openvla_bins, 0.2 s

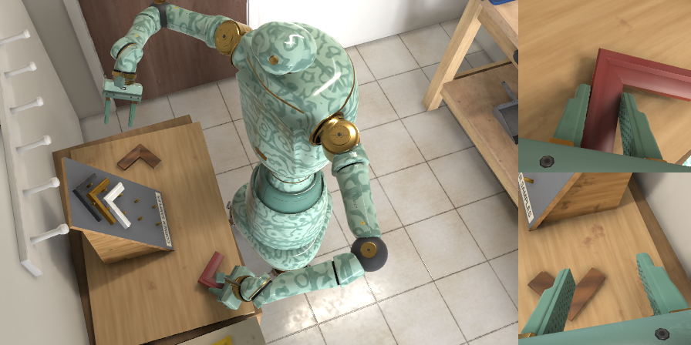R -429 -156 1577, -19 95 26, -93 -8 -37, 60. L -123 325 1491, -62 10 78, 45 -76 46, 29. Base. Camera 1502, 2 -50 -86

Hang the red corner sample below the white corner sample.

128 128 128 128 128 128 139 113 105 115 120 109 140 0 128 128 128
